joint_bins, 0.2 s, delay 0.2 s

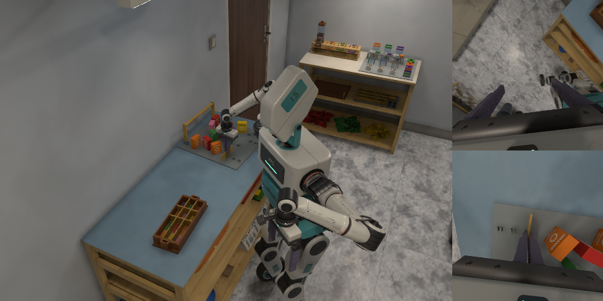R joints 72 132 -107 112 -90 57 -54, 95 -595 50, 0 0 -100, 55 -84 0, 4. L joints 156 75 -123 108 -64 115 -145, 330 399 376, 0 0 -100, 0 -100 0, 128. Torso joints 392. Base. Camera 830 1096 1481, -31 -73 -61, -91 41 -2

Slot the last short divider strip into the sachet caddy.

125 129 156 140 135 149 151 12 128 128 128 128 128 128 128 255 129 128 128 128
